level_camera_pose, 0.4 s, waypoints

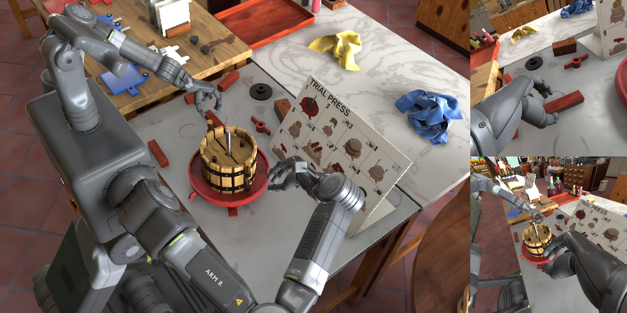R 89 884 635, -66 74 11, 16 0 99, 13, tips 15 33 124, 24 61 125, 6 61 126, -10 40 66, -21 39 60. L -95 1131 1131, 19 94 -28, -83 0 -56, 42, tips 15 -18 124, 24 -75 125, 6 -75 125, -10 -40 66, -22 -40 59. Base. Camera 1185, 0 78 63, 100 0 0
R522721409434574511516500599013t500500500i500500500m500500500r500500500l500500500 L476783533519594472417500444042t500500500i500500500m500500500r500500500l500500500 B500500500

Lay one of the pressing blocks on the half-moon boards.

Rm500499500 L477790532519594472418499443033t500494500i500505500m500505500r500499499l500500499
